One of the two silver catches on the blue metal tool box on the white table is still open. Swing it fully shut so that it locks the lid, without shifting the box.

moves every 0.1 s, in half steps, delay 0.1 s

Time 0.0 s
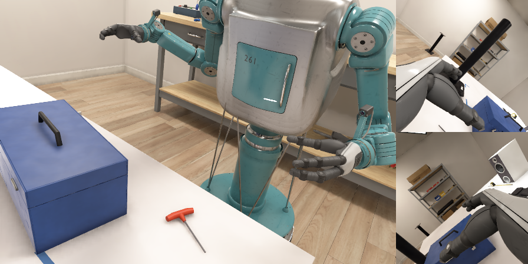C527 R444544491512511401401495488096t515488623i521606624m504606625e528570554 L560565367403509521521501598096t515512623i521394624m504394625e650576441

hold
Le519490489
Le548474471
Le563460458
Le563454451
Le556452448
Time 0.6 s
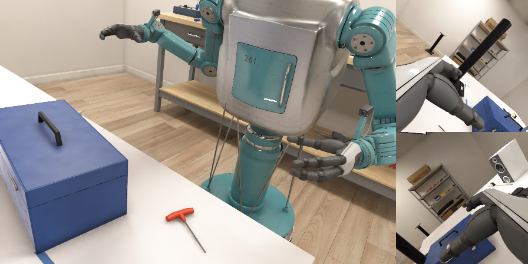C527 R444544491512511401401495488096t515488623i521606624m504606625e528570554 L560565367403509521521501598096t515512623i521394624m504394625e658571435

Le548452449
Le538456453
Le528464459
Le520472469
L498500501
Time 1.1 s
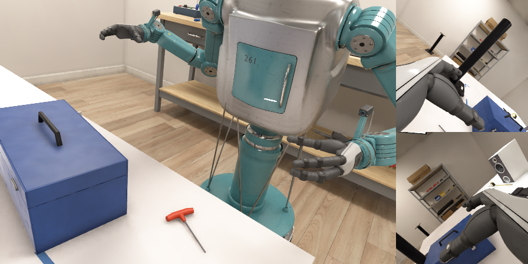C527 R444544491512511401401495488096t515488623i521606624m504606625e528570554 L560565367403509521521501598096t515512623i521394624m504394625e671558421

R494506494504500499500 L485504510501500497500
R485516488509502499500 L468510521500500493500e513448419
R478526481512504497500 L450516536501498490500e498438386
R473532477515506497500 L441524544500496486500e473462391
R467536472519506497500 L434530549501496483500e452502421
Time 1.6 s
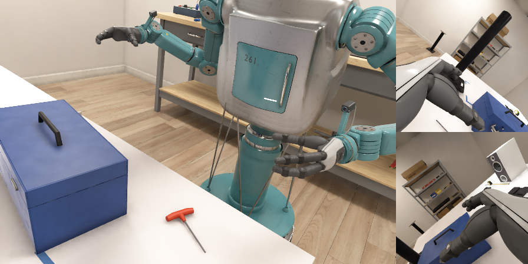C527 R441548488510518402401497489096t515488623i521606624m504606625e526569555 L552568372403514520520500598096t515512623i521394624m504394625e672549406

R463538470521506496500 L427534553501496480500e437538453
R464540471521506496500 L424534558501498480500e426560475
R466542470521506496500 L420534561501498480500e417570491
R466542467521508496500 L419536559501498480500e410572502
R466542467521508496500 L420536556500498478500e404570511
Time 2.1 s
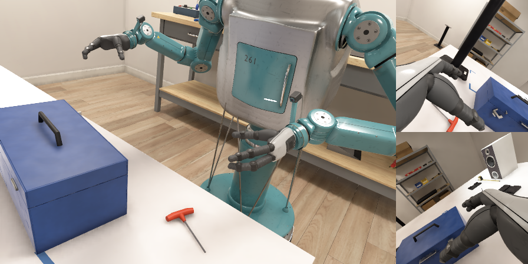C527 R431560480506536407400503494096t515488623i521606624m504606625e515568557 L532577386406530517516496599096t515512623i521394624m504394625e655560395

R466544467521506496500 L419536555501498480500e400564519
R466544467521506496500 L419538552501498480500e398560535
R468544466521506496500 L420540549501498480500e399552543
R471544467522506497500 L419542547501498480500
R472546466522508497500 L418546543501498480500
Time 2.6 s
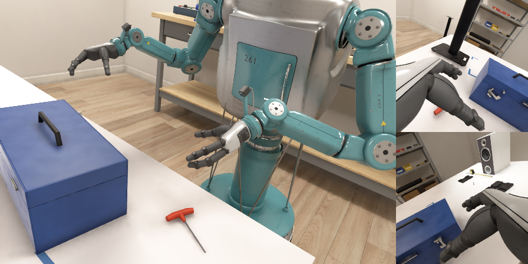C527 R422572471503553415400507501096t515488623i521606624m504606625e504570552 L510588400413546515513492599096t515512623i521394624m504394625e628576401

R474546465521508496500 L420548539501498480500
R478546467521506496500 L423550532501496483500
R482542469519504497500 L428548526500496486500
R487536473515504497500 L443542519501498487500
R491526479511504498500 L459532511502498489500
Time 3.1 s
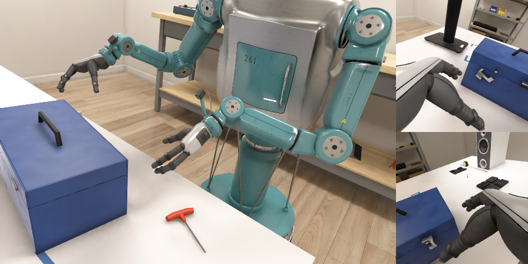C527 R416585463500568426401509508096t515488623i521606624m504606625e495572543 L490602409421559513509490599096t515512623i521394624m504394625e603581411

R497516488507502500500 L474520505500500493500
R499508496 L488510503
Re502506492
R500500500
hold
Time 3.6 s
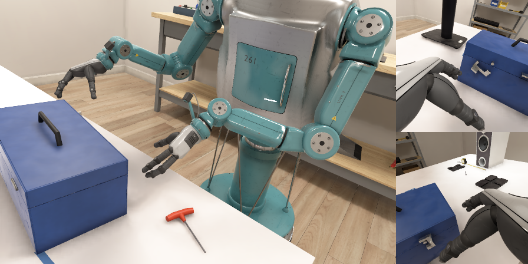C527 R415588461500571429401509510096t515488623i521606624m504606625e493574539 L485606410423563513508489599096t515512623i521394624m504394625e595580414

hold
R502506492 L485512496500498500500
R503514486 L468526492
R502518484501500497500 L459530493
R501516487 L462524494
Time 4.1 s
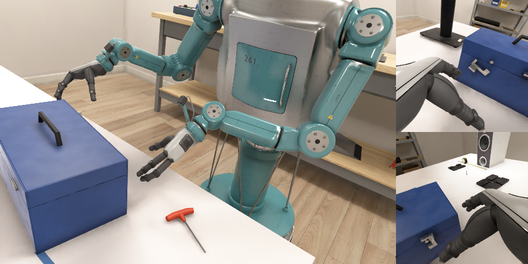C527 R416590459500571429401509510096t515488623i521606624m504606625e493575538 L481609409423563513507489599096t515512623i521394624m504394625e592580414

R501514487 L465516495502500499500e464482493
R501512487 L470504491e464476478
R501510490 L482488495499500498500e472478473
R502510492 L493476497496500498500e482482469
R502508492 L500470500494500494500e483482468
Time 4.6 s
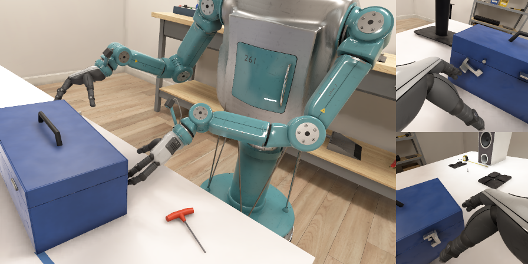C527 R416593456501571430401510510096t515488623i521606624m504606625e493575535 L474610407424563512507490599096t515512623i521394624m504394625e584575412

R502506492 L500468500494500494500e483480471
R503504493 L497468502494500494500e480480477
R504502495 L494470506493500493500e478482486
R504502495 L494472509493500493500e477484491
L492474510494500494500e478484496
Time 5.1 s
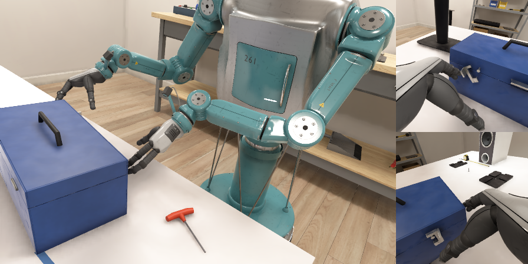C527 R417594454500571430401510510096t515488623i521606624m504606625e494576534 L473603408427568508506495600096t515512623i521394624m504394625e579570405

R502500499 L489478509494502494500
L489482509494502494500i501500500
R502500499 L489486512494500494500
R503500498 L489492512495500496500
R506500494 L489496512
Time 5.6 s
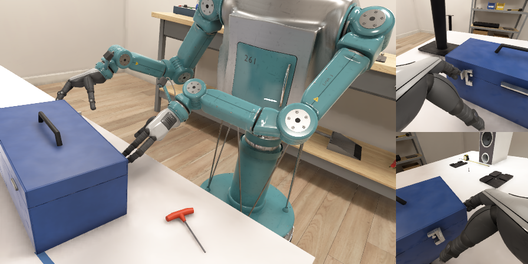C527 R417594454500571430401510510096t515488623i521606624m504606625e494576533 L471598410431572504506500600096t515512623i521393624m504394625e574567406

R509500489 L491498511
R511500488 L489500512i502502501
R511500488i501496501 L487500513i503504502
R510500486i502494502 L489500512
R510500486i503492503 L489500512i504508503
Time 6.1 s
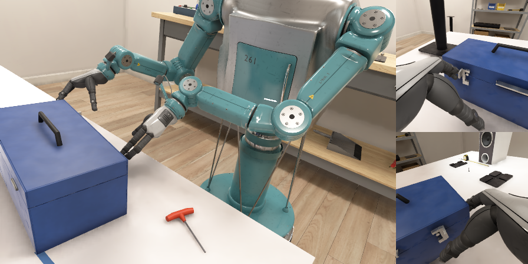C527 R419594452499571430401510511096t515488623i519613621m504608625e495577532 L469598412431573503505501600096t515512623i519388621m504394625e570566409

R508500487497498499500i503489505 Li504510504
Ri504487505m501497501 Li505512505
Ri504485506 Li505514506
Ri504484506m501496501 Li505516506
Ri504482506m501496501 L492498510i506517506
R508500487i505482506m501496501 L491498511i506518506
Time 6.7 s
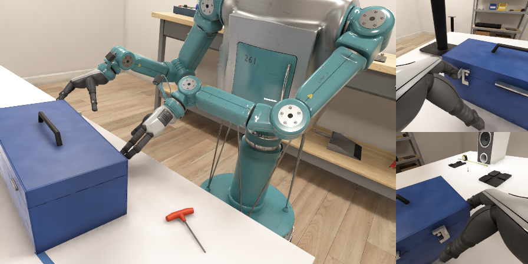C527 R419594452498571430401510513096t515488623i519612621m504608625e496578531 L469598412431573502504501600096t515512623i519388622m504393625e570566409

R512500485i505481507m501496501 L488500515i506518506
R513500484i505480507m501496501 L487500516i506519506
R514500481i505478507m501495501 L488500518i506520506
Ri505477507 L488500515i506521506
Ri505476507 Li506522507
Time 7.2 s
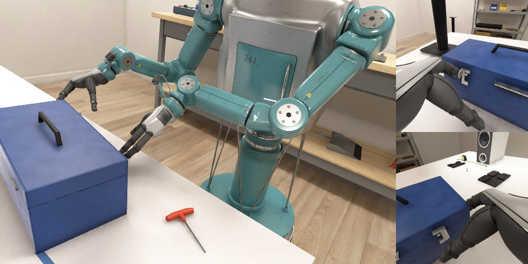C527 R419594452497571430401510514096t515488623i520612622m504607625e496578531 L468598413431573501503502600096t515512623i520389622m504393625e569566410

Ri505474507 Li506524507
Ri505473507m501495500 Li506524507
R513500484i505472507 L490500514i506525507
R508500490i505471507 L497500509i505525506
R499500498 L504500502i505525506
R493500507i504472507 L509500496
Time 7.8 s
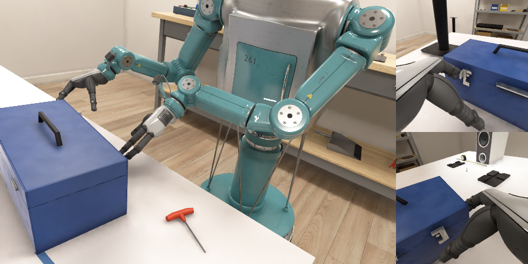C527 R418594453498571430401510513096t515488623i522607624m505604625e495578532 L470598411431573501503501600096t515512623i523395625m504393625e571567409

R488498515m499501501e488490515 L515498490
R488484522i502479504m499503500 L528486488
R487466531i501486502m499503500 L543472488i500513502
R483440536i501495501 L558454490i499504501e546514472
R480422538i501504500 L569442488i497487498e549516477
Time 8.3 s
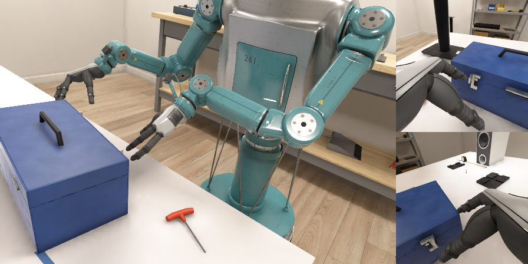C527 R414590459500570429401511511091t515488623i525582629m504605626e493575536 L477593408431572504506501600093t515512623i526415629m504393625e577568404

R480416538i497519497m500501500 L570434489i496481496e547516483
R483418536i496520496 L567434492i497484496e538512489
R486434529i496516496 L556448494e529510493
R489454519 L540464495i499496499e519506497
R494478509 L519482497e509504499
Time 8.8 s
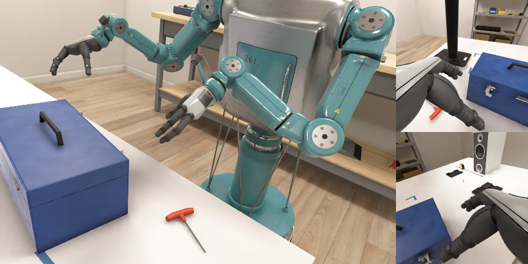C527 R409569468500570429401510510096t515488623i521604625m504606626e483566543 L494577406431572504507500600096t515512623i522395625m504394625e589572399

R498492504 L506494498
Ri500501500
hold
hold
hold
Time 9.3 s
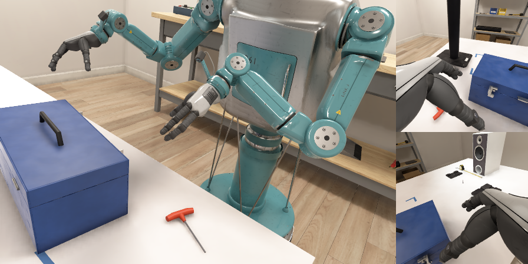C527 R409568468500570429401510510096t515488623i521604625m504606626e483566543 L495576406431572504507501600096t515512623i521396625m504393625e589572399

hold
hold
hold
hold
hold
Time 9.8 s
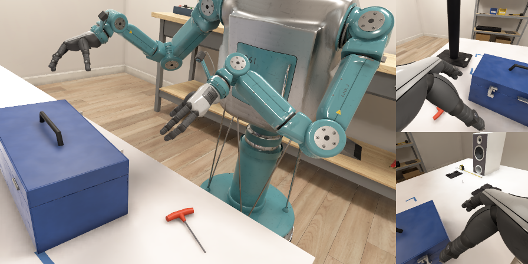C527 R409568468500570429401510510096t515488623i521604625m504606626e483566543 L495576406431572504507501600096t515512623i521396625m504394625e589572399

done
